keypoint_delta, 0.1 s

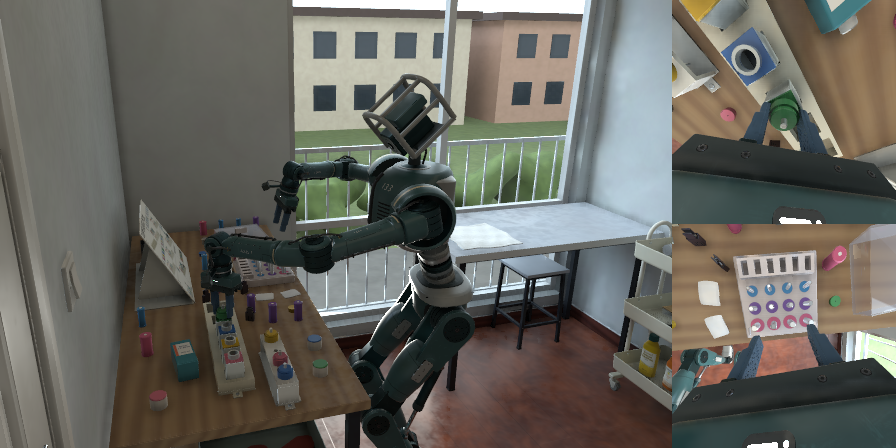R -202 653 1933, -26 96 1, -42 -13 90, 62. L -321 755 1441, 1 100 0, -89 0 45, 38. Base. Camera 853, 0 32 95, 100 -1 0

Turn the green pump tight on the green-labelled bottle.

R500500500500500500500500500 L500500500525499510473500492
